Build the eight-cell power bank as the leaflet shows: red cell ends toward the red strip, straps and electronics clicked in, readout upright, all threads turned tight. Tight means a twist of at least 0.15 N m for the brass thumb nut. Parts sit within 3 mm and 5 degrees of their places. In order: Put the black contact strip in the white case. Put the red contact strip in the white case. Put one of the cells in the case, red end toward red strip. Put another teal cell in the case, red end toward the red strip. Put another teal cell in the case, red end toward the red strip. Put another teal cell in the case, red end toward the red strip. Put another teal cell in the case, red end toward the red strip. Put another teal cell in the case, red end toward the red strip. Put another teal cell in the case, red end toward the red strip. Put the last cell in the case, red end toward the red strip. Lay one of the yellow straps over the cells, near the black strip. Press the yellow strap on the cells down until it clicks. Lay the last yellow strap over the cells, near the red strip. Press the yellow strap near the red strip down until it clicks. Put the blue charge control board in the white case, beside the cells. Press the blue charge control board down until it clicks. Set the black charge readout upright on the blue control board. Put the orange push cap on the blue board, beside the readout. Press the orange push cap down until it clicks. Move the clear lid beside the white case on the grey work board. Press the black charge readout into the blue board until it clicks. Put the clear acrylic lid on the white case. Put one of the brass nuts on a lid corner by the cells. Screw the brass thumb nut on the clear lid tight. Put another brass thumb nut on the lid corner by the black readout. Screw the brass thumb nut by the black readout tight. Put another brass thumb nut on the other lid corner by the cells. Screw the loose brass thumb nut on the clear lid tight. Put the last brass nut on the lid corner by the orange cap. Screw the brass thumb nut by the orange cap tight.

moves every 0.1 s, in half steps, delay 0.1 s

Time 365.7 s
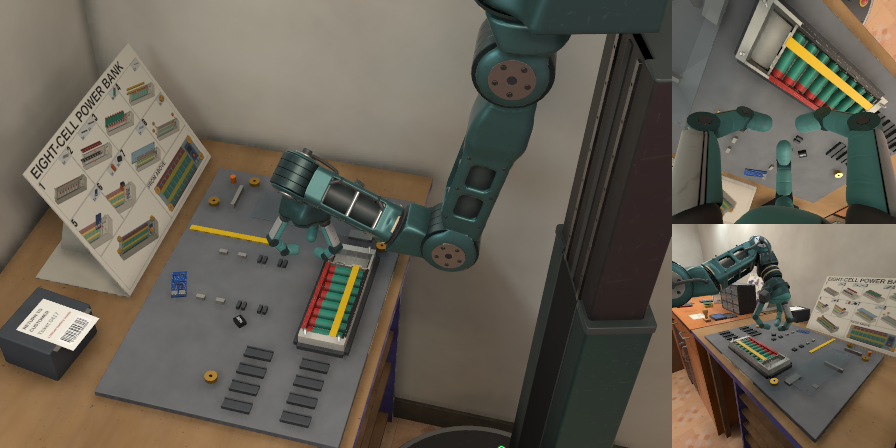C543 R483792543500600499476499403030t500476637i520511636m480512636e544755511

R413518572502562500500
R410510564502556500500
R407504557500552500500
R421502545500554500500
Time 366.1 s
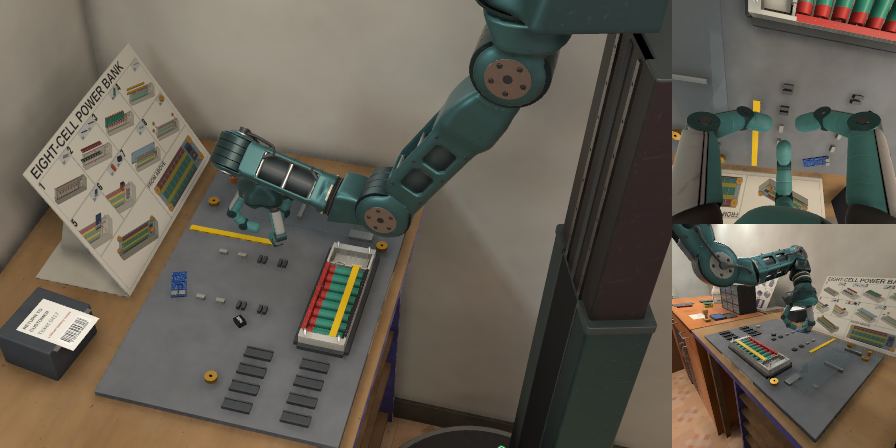C543 R465795558500600500437500422030t500476637i520511636m480512636e519746521

R439500536500560500500
R459500526502568500500
R477500516502580500500
R494500509500592500500
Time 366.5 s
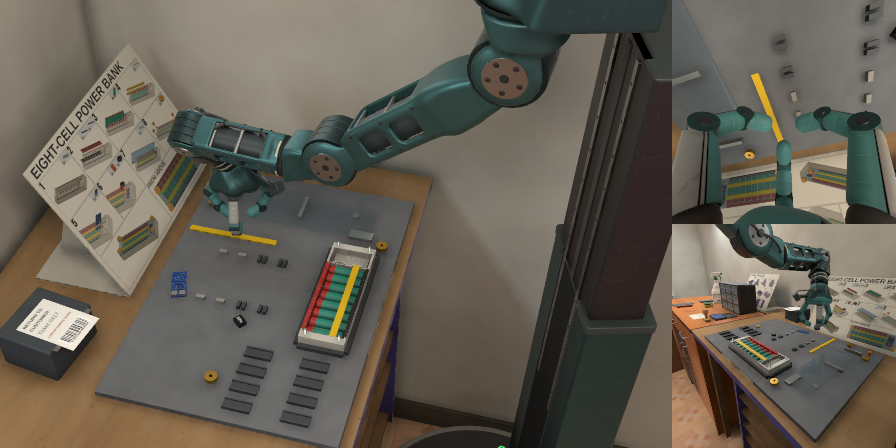C543 R452796565500600500409500458030t500476637i520511636m480512636e498728532

R507500505500596500500
R514500502500594500500
R512500502500594500500
R508500503500594500500
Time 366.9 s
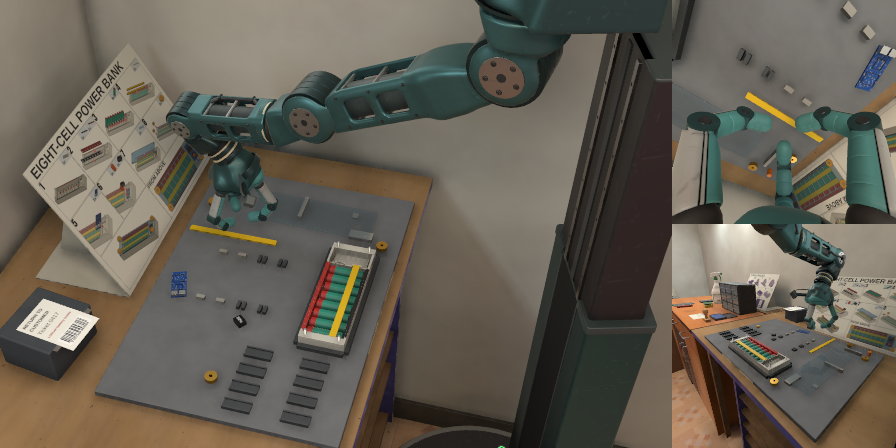C543 R453796566500600500403500525030t500476637i520511636m480512636e491714541

R503500507500596500500
R499500508500596500500
R496500510500594500500
R499502508500594500500
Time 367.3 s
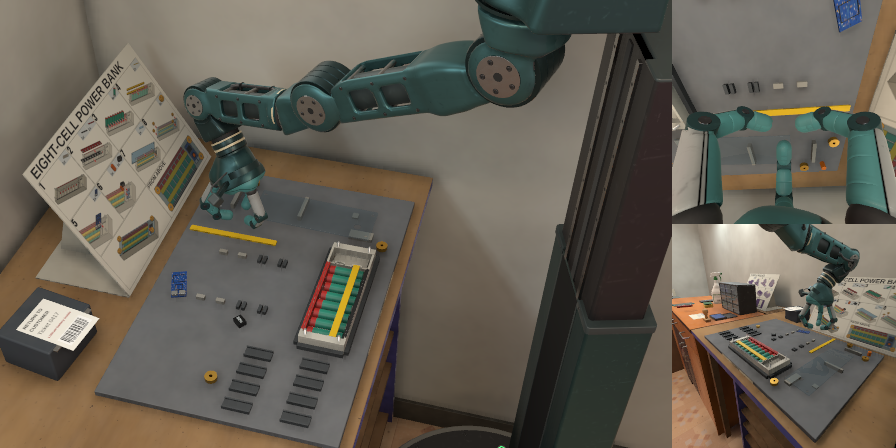C543 R454795567500600501441499581030t500476637i520511636m480512636e494713547

R506500503500594502500
R517500497500594502500
R528500491500594502500
R524502492500594500500
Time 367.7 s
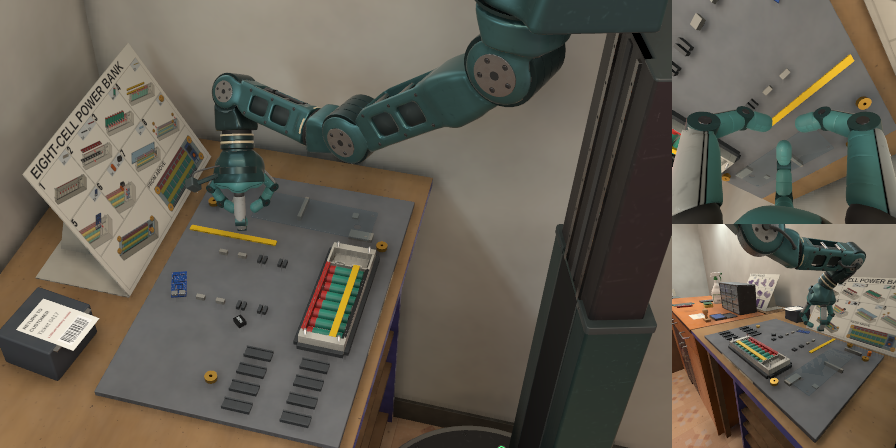C543 R455796568500600501505499600030t500476637i520511636m480512636e507728546

R506506501500596500500
R484510513500594500500
R468516521500594500500
R459518524500594500500
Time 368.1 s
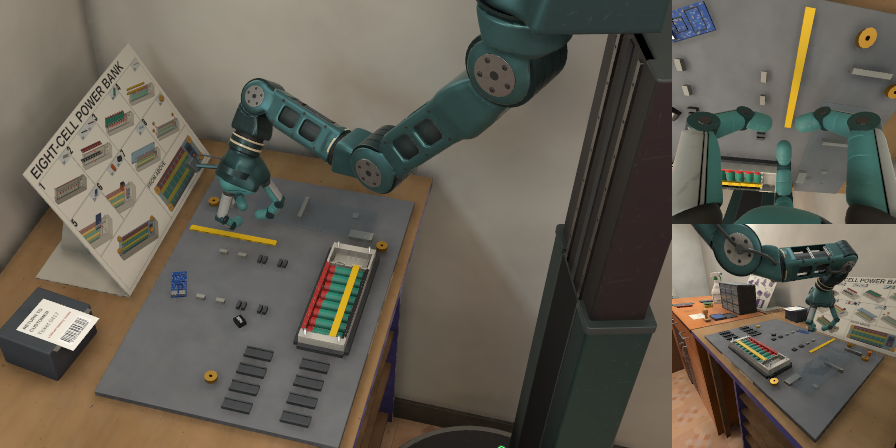C543 R455797569501600500567499574030t500476637i520511636m480512636e518739540

R458520523500590502500
R466518519502572502500
R482516509502538500500
R495512503
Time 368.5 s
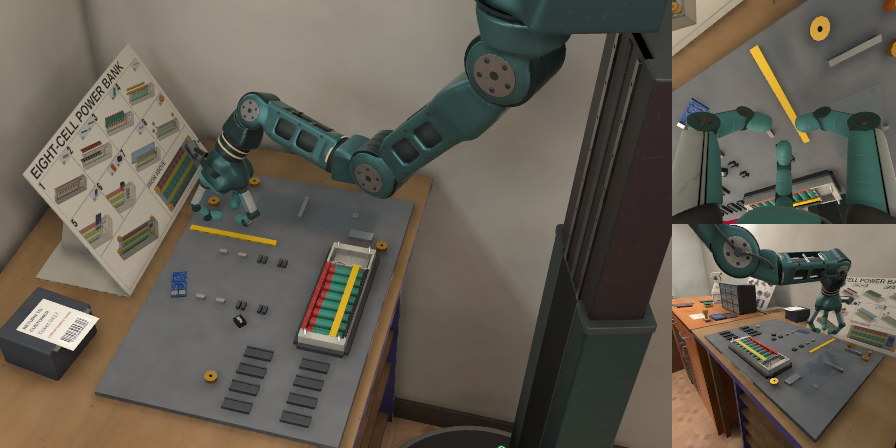C543 R448801573500600500597500526030t500476637i520511636m480512636e518740538

R500508502
R500504500
hold
hold
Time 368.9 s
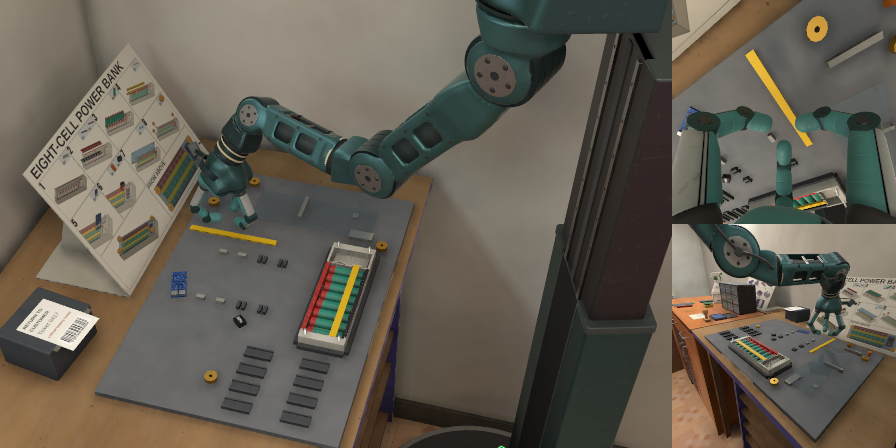C543 R448802573500600500597500525030t500476637i520511636m480512636e517740538

hold
R500528498
R500554498
R500562498
R498552500
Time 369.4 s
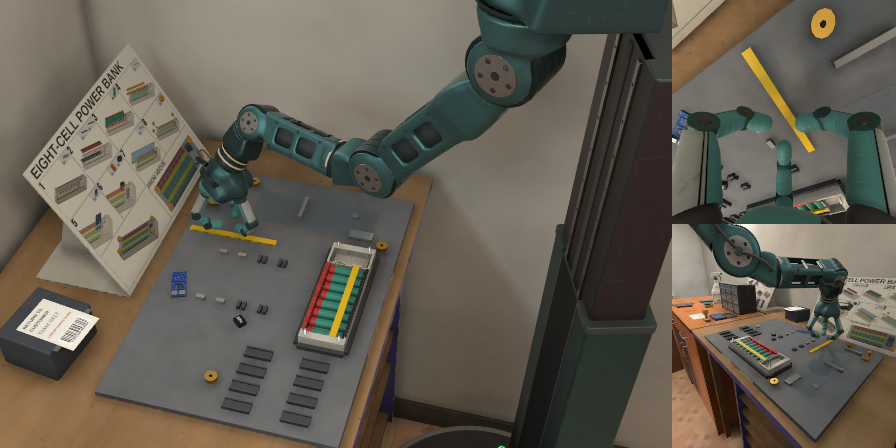C543 R448808573501600500597499525030t500476637i520511636m480512636e517740538

R500532498
hold
hold
R500502500t500503500i498499500m502499500
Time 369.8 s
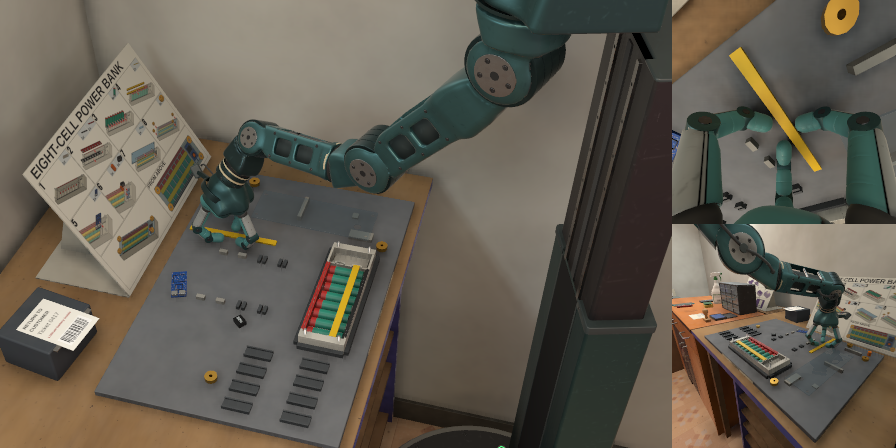C543 R447815572500600500597500525030t500477636i520511636m480512636e515738539

Rt500505500i496498500m507496500
Rm509495500
Rt500504500i496498500m504498500
Rt500503500i496498500m504498500
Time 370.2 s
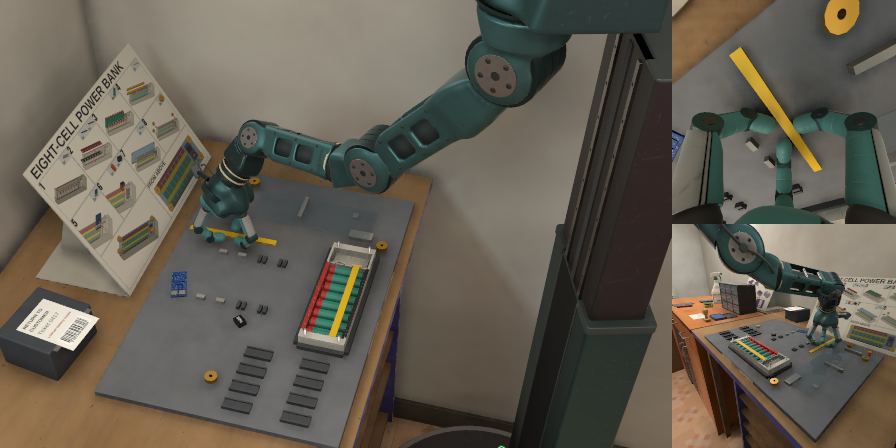C543 R447815572500600500597500525022t500481636i517510636m484509636e515738539

Rt500503500i496498500
Rt500503500i496498500
Rt500499500i499500500
Rt500501499i497498498m504498498
hold
Rt500501499
Ri497498498
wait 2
R500484500m503498498
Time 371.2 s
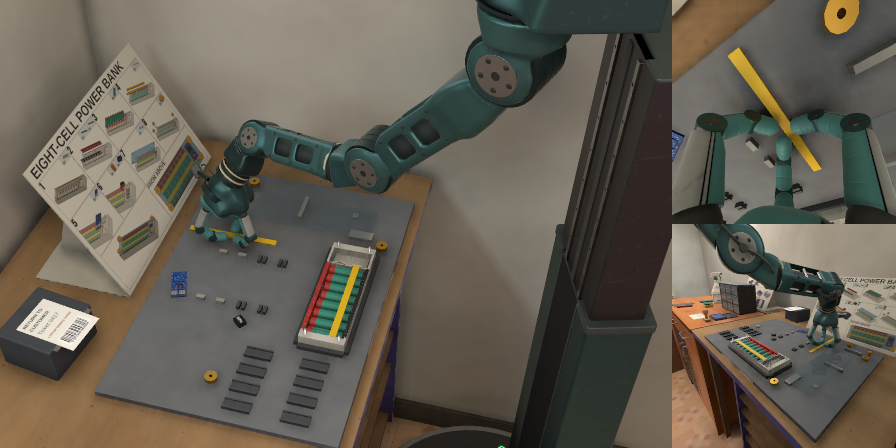C543 R448815572500600500597500525016t500484636i515509636m487508636e515738539

R500462500500498500500
R501442494500486502500
R505438483500474500500
R507454471500456500500
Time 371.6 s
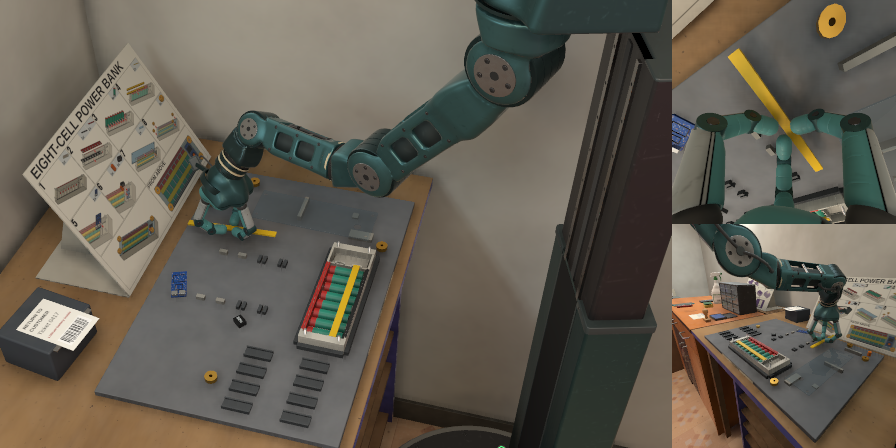C543 R448808572500600500596500529015t500484636i515509636m487507636e517740538

R507476461500442500500
R507492459500434500500
R507498459500434498500
R509500459498434498500
